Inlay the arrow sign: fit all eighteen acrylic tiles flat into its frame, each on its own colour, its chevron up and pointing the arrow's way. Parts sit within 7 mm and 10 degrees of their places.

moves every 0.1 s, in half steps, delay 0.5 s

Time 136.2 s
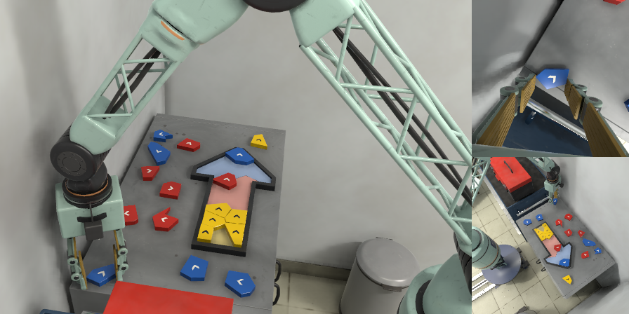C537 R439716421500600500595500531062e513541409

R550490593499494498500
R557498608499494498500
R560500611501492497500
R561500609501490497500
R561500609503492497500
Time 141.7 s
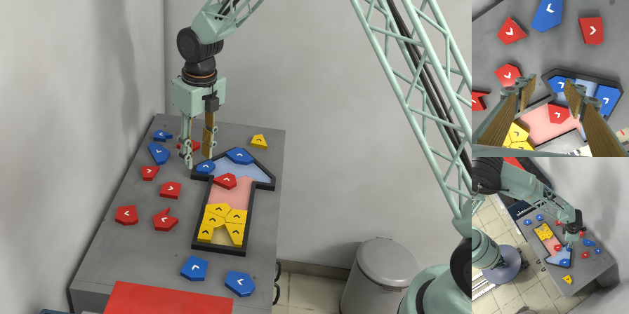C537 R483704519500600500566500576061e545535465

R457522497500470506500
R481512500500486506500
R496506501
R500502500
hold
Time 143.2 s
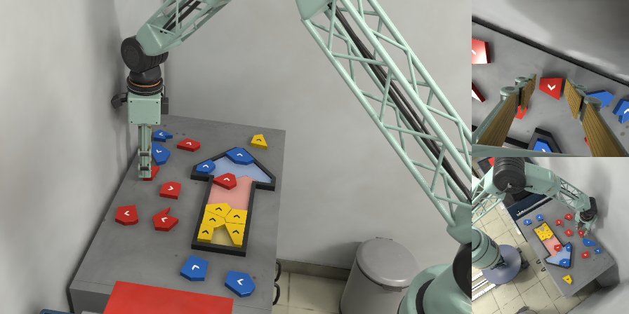C537 R449713516496600499488500599061e525552464

R500500500500500500479
hold
hold
hold
hold
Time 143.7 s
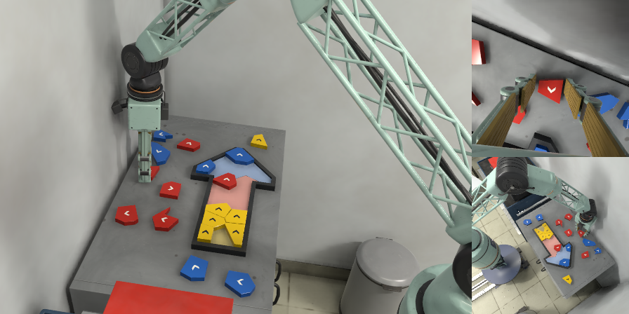C537 R449716516496600499488500599061e524554465

hold
hold
R500500500500500500490
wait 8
R500494500
R500484500
R500464500
R504450499500496500500
R520448492500484500500
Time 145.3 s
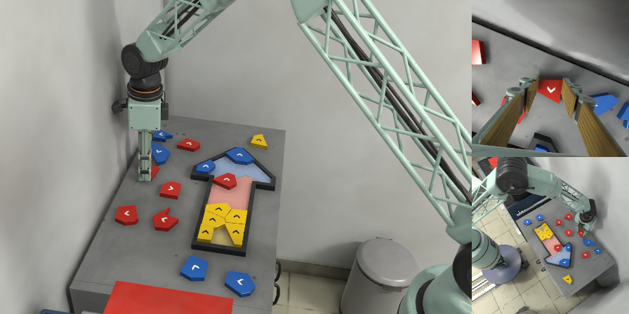C537 R449717516496600499488500599048e524554465

R543458484499470498500
R572474475499452498500
R594490466499436498500
R606498463497428499500
R607498460497424497500
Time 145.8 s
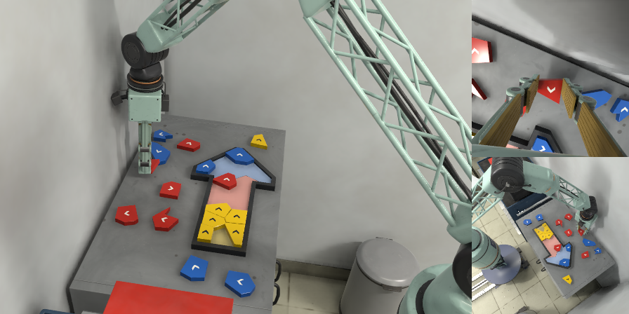C537 R450707516496600500483500599048e528548462

R607498460498426494500
R608500462498426494500
R606500463498428494500
R598500465498432494500
R573506473498448494500
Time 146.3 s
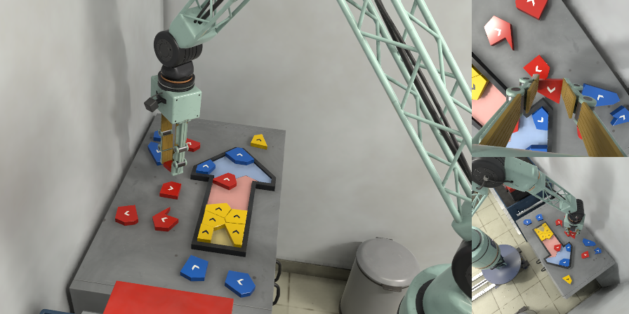C537 R474704507495600498432498573048e542534458

R547512483498466494500
R520518492498484494500
R508520498
R500516500
R500510500
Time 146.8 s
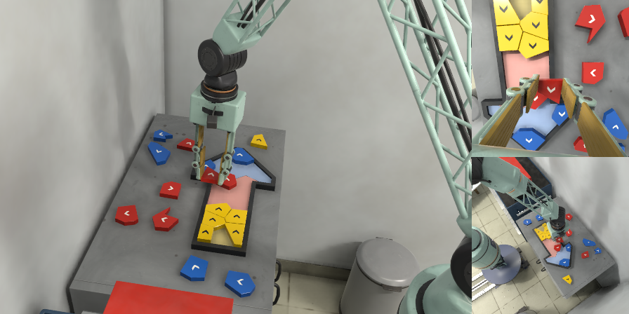C537 R498704499497600498403498524048e553525455

R500504500
hold
hold
hold
R500502500502498499500
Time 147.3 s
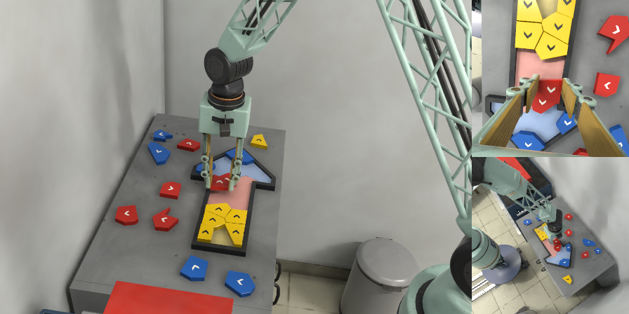C537 R503708497500600496401501514048e552526456

R498506501
R498512501
R498514501501500502500
R500514500
R500512500
R500512500
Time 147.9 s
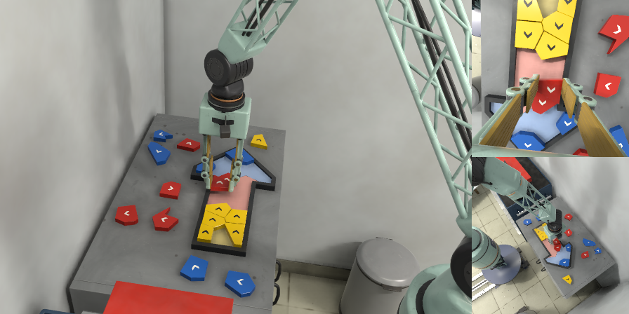C537 R503709497500600497401501513048e552527456

R498508501
R498504501
R500502500500500500510
R500502500500500500506
hold
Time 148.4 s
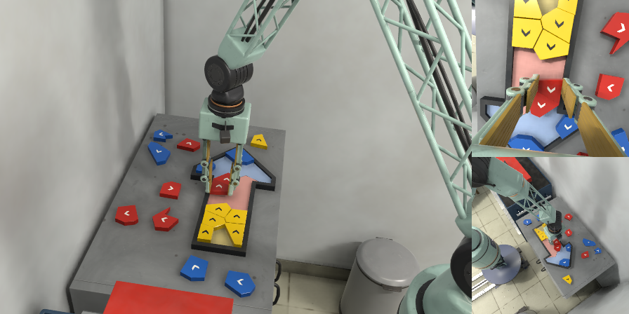C537 R502713497500600497401500513048e550528458

hold
hold
hold
R500496500
R501488502
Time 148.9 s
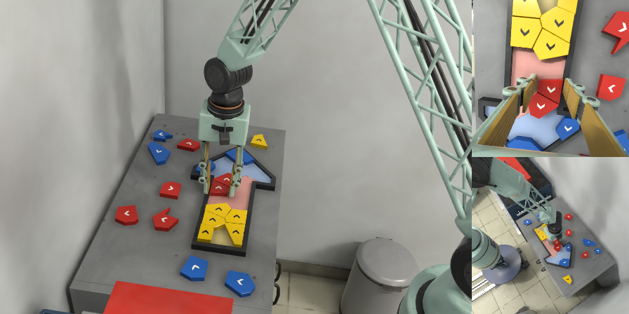C537 R502714497500600497401500513054e550529458

R499474503
R492464507500498500513
R476462522500490500500
R457470543500484500500
R438486563499476498500
R423496576502472499500
R415502583502470499500
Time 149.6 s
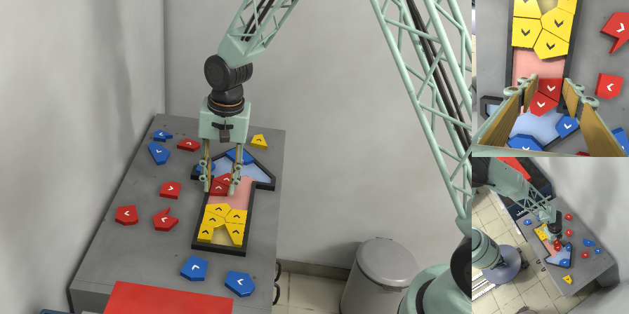C537 R502710498500600498401500513054e552527456

R413502584503468501500
R414502586503468503500
R416504585503468503500
R415510583506468505500
R420520580506470505500
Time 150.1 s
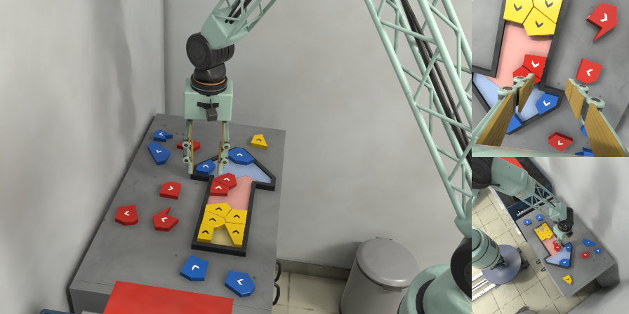C537 R489704510501600498400501496067e548531460

R438524562504478505500
R456526545504486505500
R477522522504492505500
R492512509
R499506503
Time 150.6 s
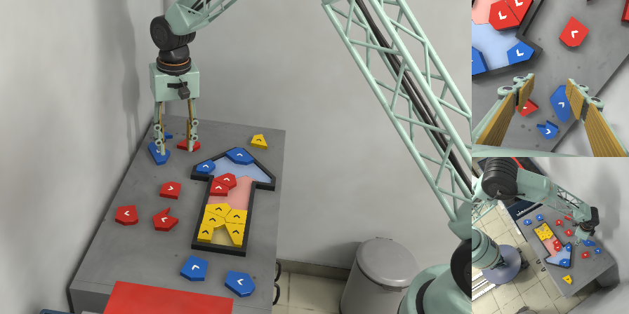C537 R467705532502600498406501467067e535548472

hold
R500500500503500501500
hold
hold
R500506500
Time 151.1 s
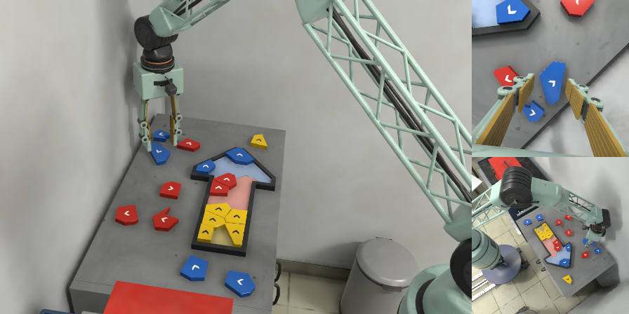C537 R457710542501600499411500455067e529559478

R500514500
R500526500
R498532501500502500500
R498526501
R500516500
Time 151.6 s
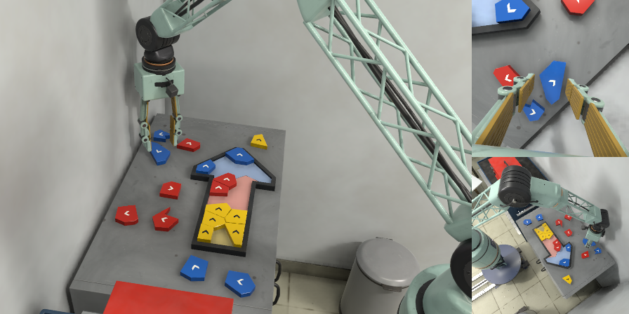C537 R457710542500600500411500455067e529558477

hold
R500502500
hold
R500500500500500500479
hold
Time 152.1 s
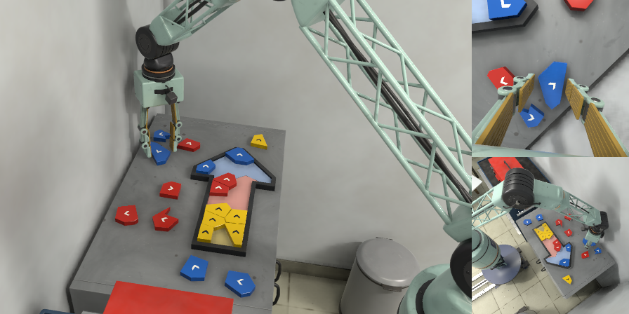C537 R457716542500600500410500456067e527561479

hold
hold
hold
hold
hold
hold
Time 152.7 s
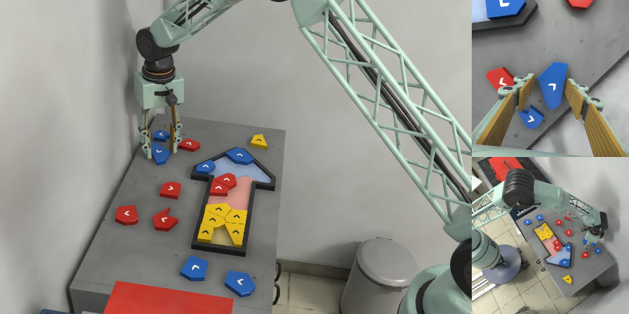C537 R457717542500600500410500456062e527561479

R500494500
R500484500
R500464500
R504450499500504500500
R515448495500518500500
R529458493500536500500
R548474487500558500500
R565488482497578499500
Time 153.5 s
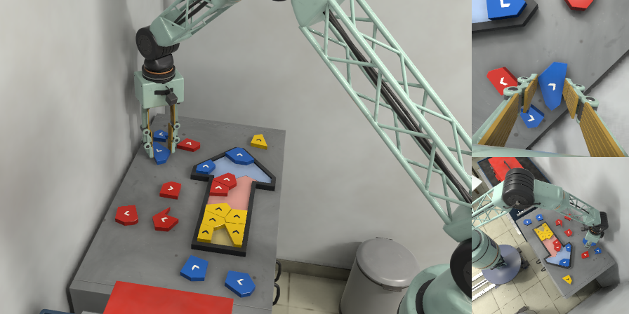C537 R457715542500600500410500456054e528561479

R573498479497586499500
R575500479497586499500
R573498479499584498500
R571498480499586496500
R571498478497586497500
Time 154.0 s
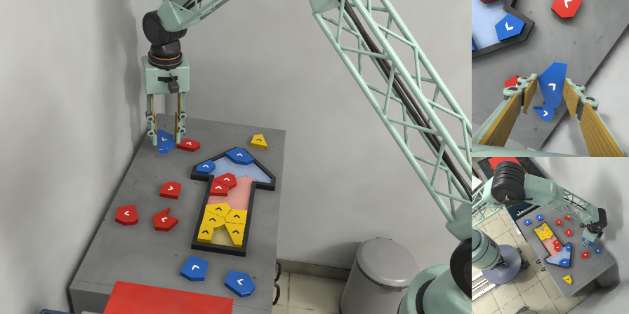C537 R463704540499600501402500481054e534551475

R571500480497586497500
R573500479499586496500
R571498480499586496500
R571498480499584498500
R573500479499584498500
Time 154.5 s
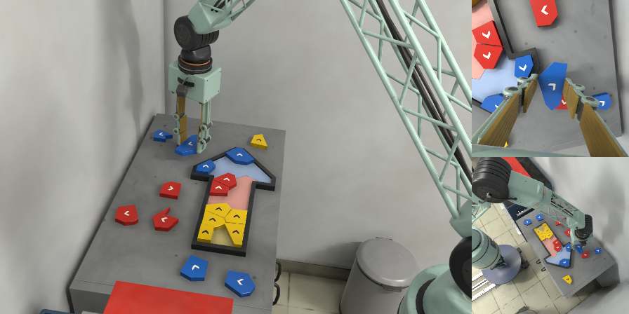C537 R484704534499600501423498564054e547539471

R573500479497586497500
R573498479497588497500
R575498479497588497500
R571500478499586498500
R565500482499580496500
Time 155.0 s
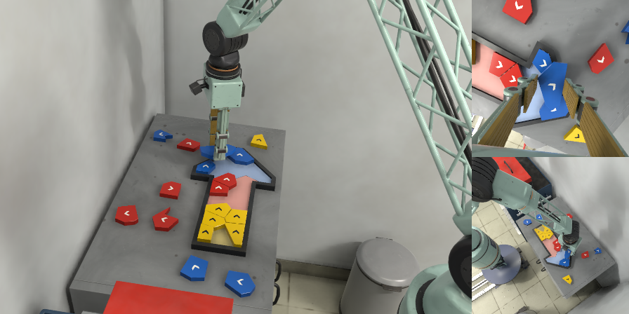C537 R503704529499600501492498600054e557531469

R550506486499560496500
R531510492499536496500
R515516495499518496500
R504518499
R498516501
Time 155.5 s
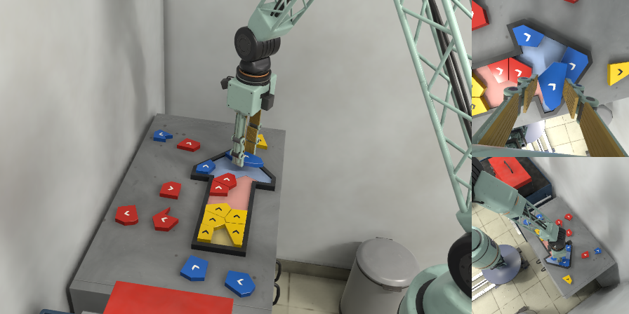C537 R521704524499600501560500580054e566525467

R498510501
hold
hold
hold
R500502500499500503500
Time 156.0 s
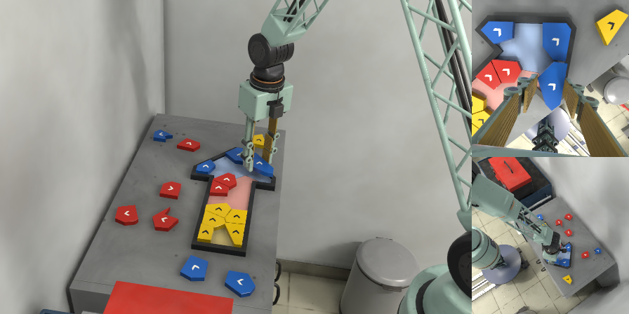C537 R529708521501600500583499556054e567526469

R500506500499500504500
R502510499
R500514500
R500516500
R500514500
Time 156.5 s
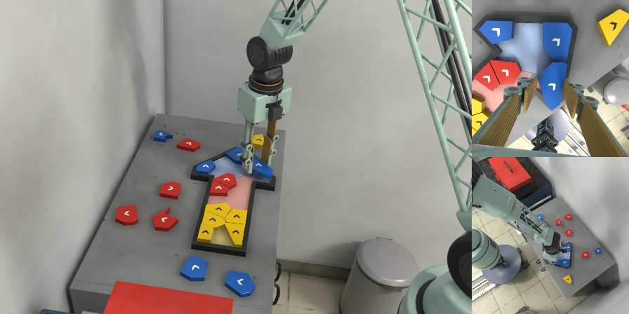C537 R528709521501600500583499556054e567526469

R500510500
R500506500
R500504500
R500502500500500500510
R500502500500500500506
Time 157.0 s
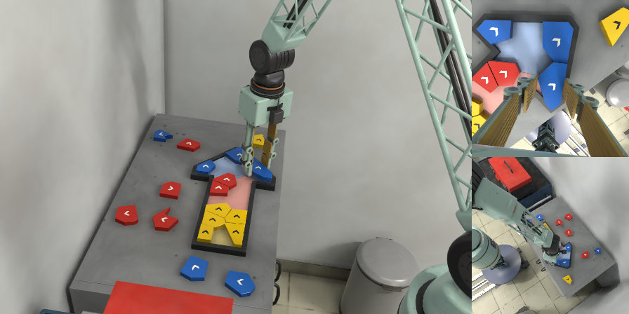C537 R528712522499600499583501556054e567527471

hold
hold
hold
hold
hold
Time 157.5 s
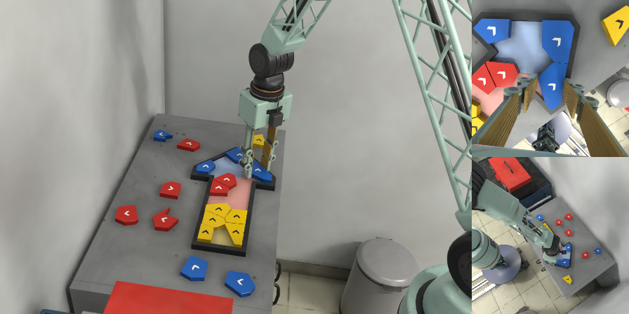C537 R528713522499600499583501556055e566528472

hold
hold
hold
R500496500
R500488500
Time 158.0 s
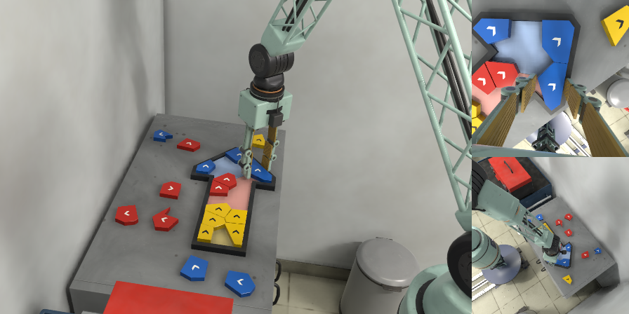C537 R528714521499600499583501556060e566528472

R496474501
R491462505500498500500
R468462518500490500500
R442470535500480500500
R414484552500472500500
R396494564503466501500
R384502570503464501500
R381504569503464501500
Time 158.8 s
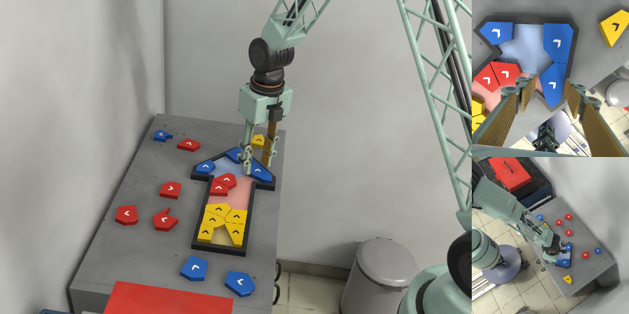C537 R527707522499600500582501558060e567526469

R382502571503462503500
R382502571504462505500
R382504571502462508500
R381506569502462508500
R385512568504464507500
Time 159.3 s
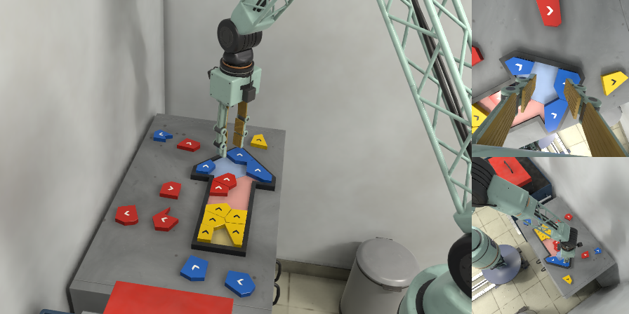C537 R505704535500600500565500576060e557534473

R393518565504466507500
R414526552504472507500
R438528536504480507500
R466520519
R486512509
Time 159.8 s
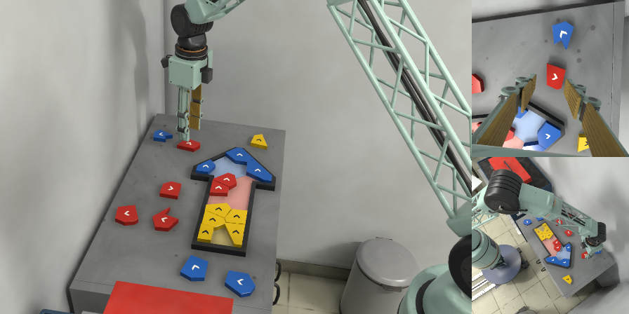C537 R475704553500600499535501594060e541553483

R499504503504500505500
hold
hold
hold
R498504501
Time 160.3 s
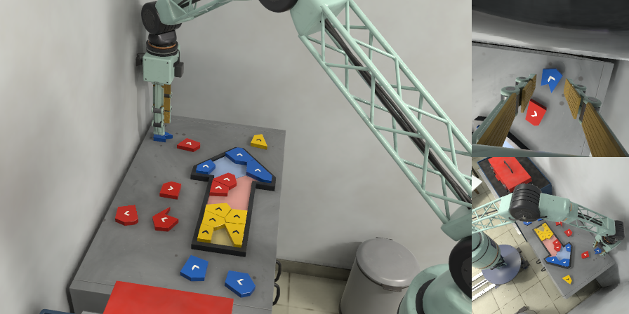C537 R455709565498600499514501599060e530571491

R498510501
R498522501
R500530500
R500528500
R500516500
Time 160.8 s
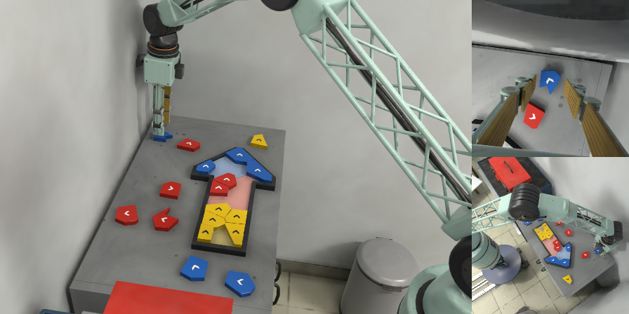C537 R455710565496600500514500599060e530570490

R500504500
hold
R500500500500500500478
hold
hold
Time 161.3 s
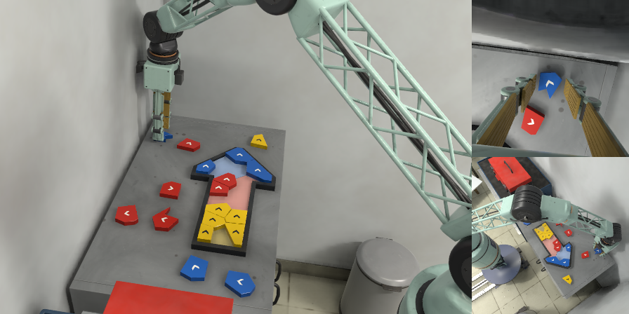C537 R455716565496600500514500599060e529573491

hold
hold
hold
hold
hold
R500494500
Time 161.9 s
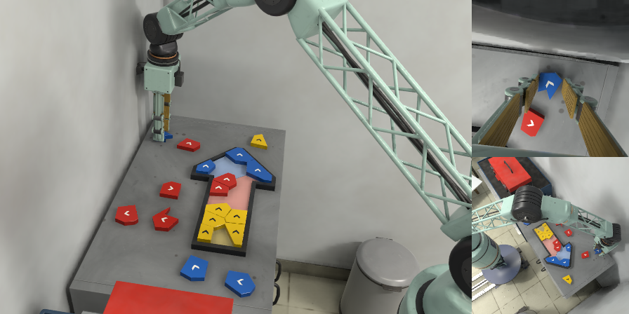C537 R455716565496600500514500599047e529573491

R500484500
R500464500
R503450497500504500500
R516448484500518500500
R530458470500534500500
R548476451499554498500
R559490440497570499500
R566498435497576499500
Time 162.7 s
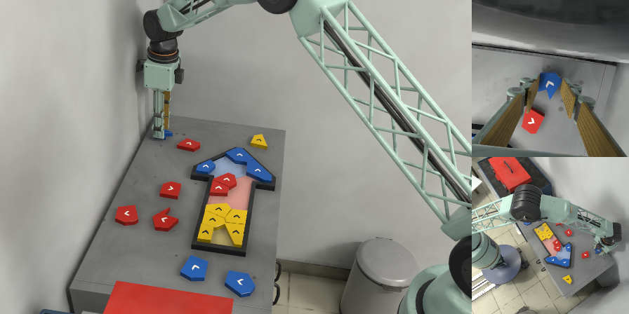C537 R455711565496600501515500599046e531569490

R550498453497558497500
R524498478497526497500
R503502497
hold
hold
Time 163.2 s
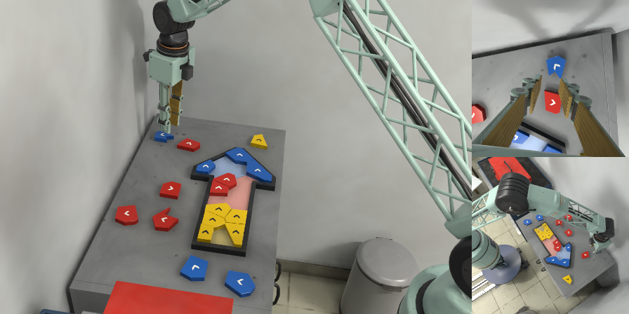C537 R464704556495600503551500586038e537555483

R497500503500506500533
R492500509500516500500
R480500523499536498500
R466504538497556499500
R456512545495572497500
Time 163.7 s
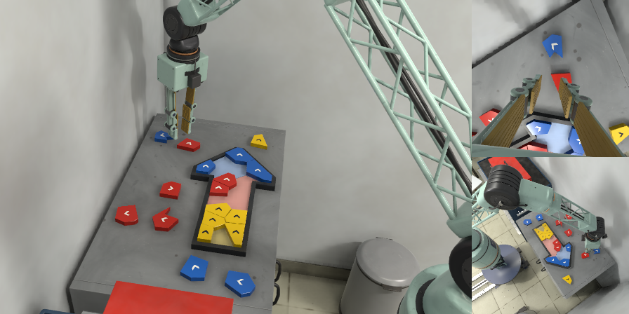C537 R470703549497600503571500570038e540550479

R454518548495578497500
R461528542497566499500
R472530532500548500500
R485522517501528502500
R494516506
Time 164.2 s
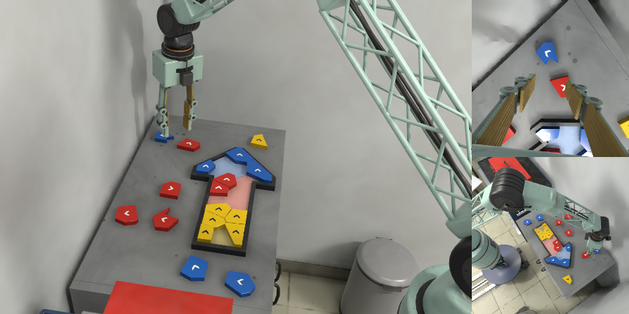C537 R466703554498600502586500550070e537554482

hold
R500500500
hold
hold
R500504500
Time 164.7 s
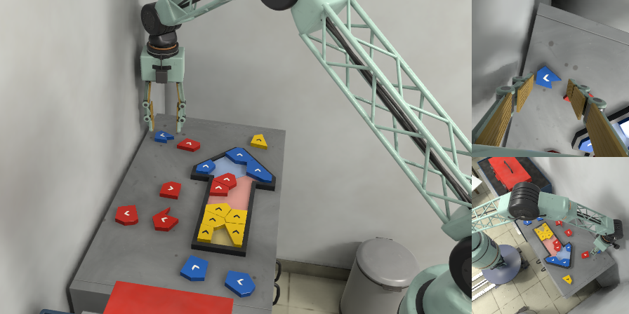C537 R458709563501600499600499501071e530570489

R498510501
R499522503
R499528503
R499526503
R500516500
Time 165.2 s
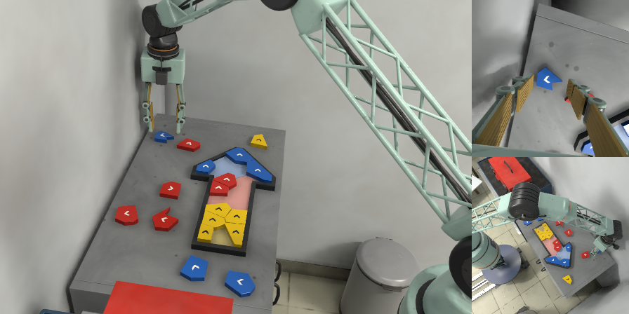C537 R457710563500600499600500500071e530569489

hold
hold
hold
R500500500500500500479
hold
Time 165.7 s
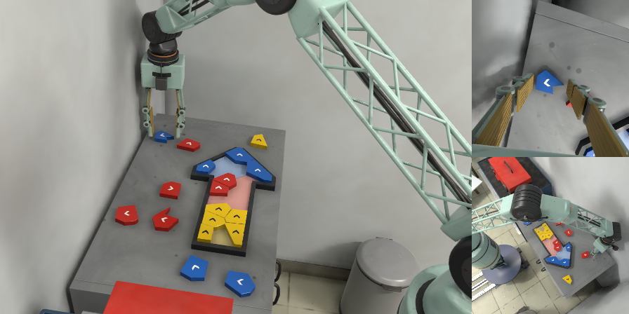C537 R457715564500600499600500500071e529573491

hold
hold
hold
hold
hold
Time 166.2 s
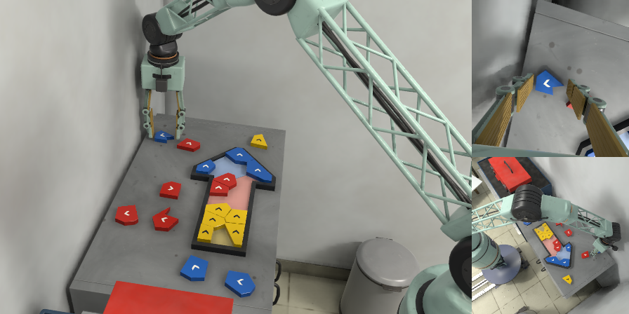C537 R457716564500600499600500500070e529573491

hold
R500494500
R500484500
R500464500
R503450497500504500500
R514448485500518500500
R526458471500536500500
R545476450499558498500
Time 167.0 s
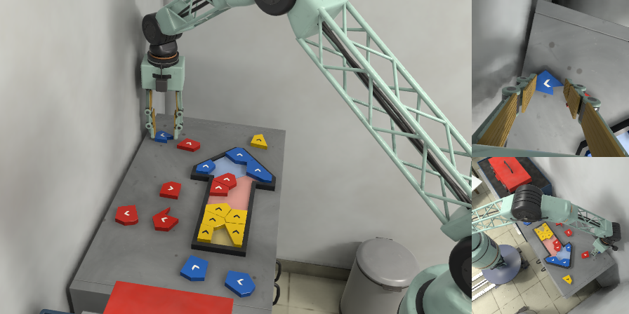C537 R457715564500600500600500500058e529572491

R559490435497574499500
R566496429497582499500
R568496428496582499500
R566498431495582497500
R566500431494582495500
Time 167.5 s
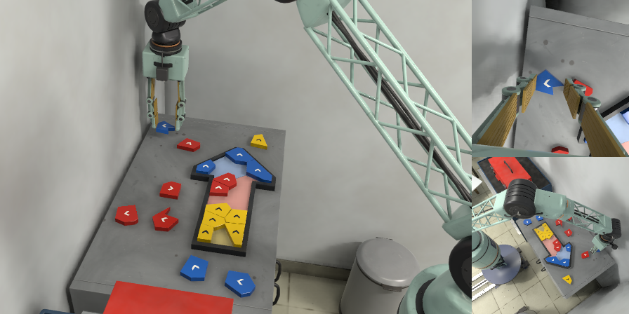C537 R460705561499600500599501487058e533563486

R566500429494582495500
R564500432495582497500
R566498431497582499500
R566498431497582499500
R561500435497576497500
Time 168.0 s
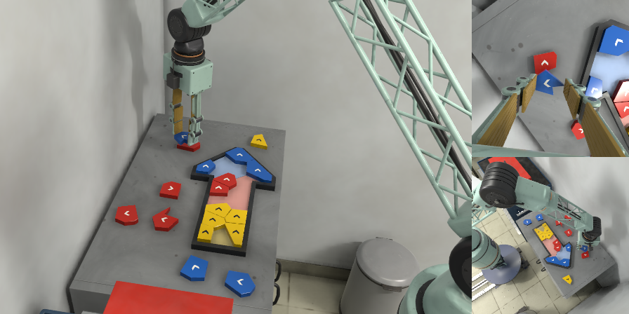C537 R479703541498600501558502419058e545542474

R546506452495558497500
R526512471495536497500
R513518488
R503520497497504497500
R500516500
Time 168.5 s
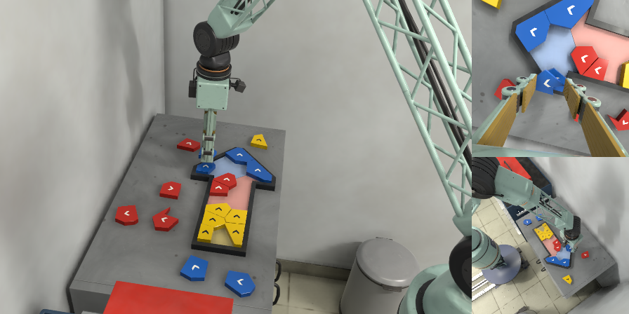C537 R496703523497600501486501401058e554530465

R498510501
hold
R500500500503500501500
hold
hold
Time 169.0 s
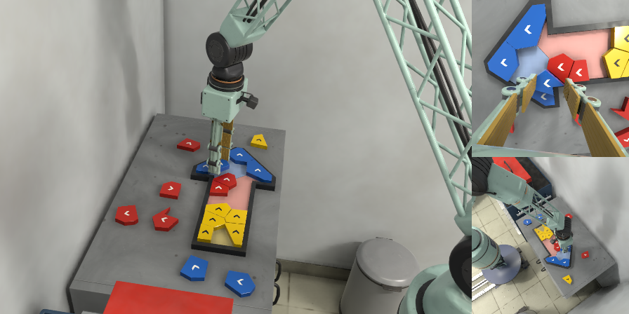C537 R501707517499600499464499407058e554530465

R499502503
R499506503
R500510500
R500512500
R500512500
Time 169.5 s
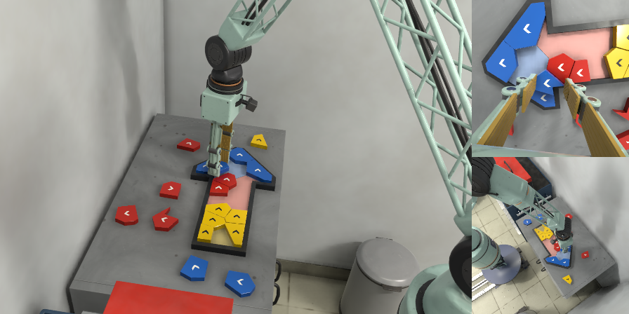C537 R501708517499600500464500407058e553531465

R500514500
R500510500
R500506500500500500510
R500500500500500500506
R500500500
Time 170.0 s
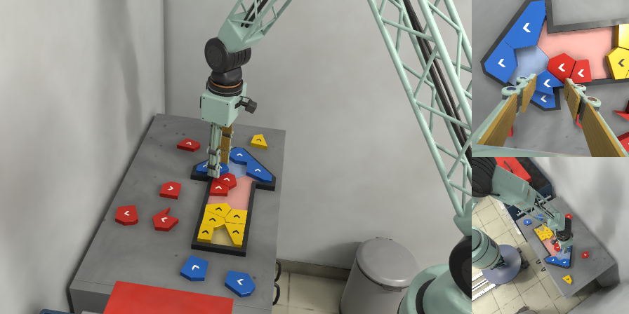C537 R501710517499600500464500407058e552532466

hold
hold
hold
R500496500
R500490500
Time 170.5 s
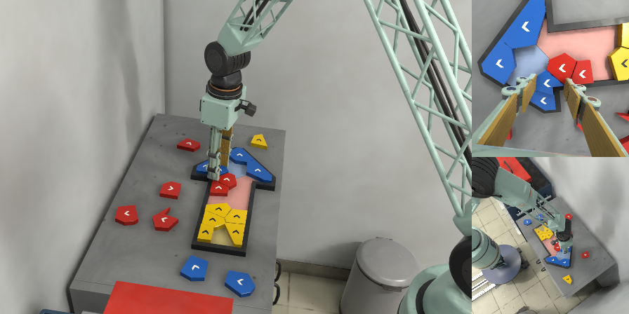C537 R501712517499600500464500407064e552533467

R500480500500498500500
R497472499500492500503
R490470495500474500500
R484474490500452500500
R477486488500432500500
R474496485500420500500
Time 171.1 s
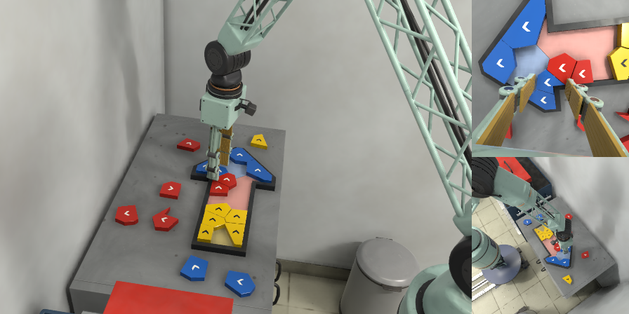C537 R501710517499600500464500407064e553532466

R471500482499414498500
R471500482500414500500
R472500484500414500500
R472500484500412500500
R470500484498412501500
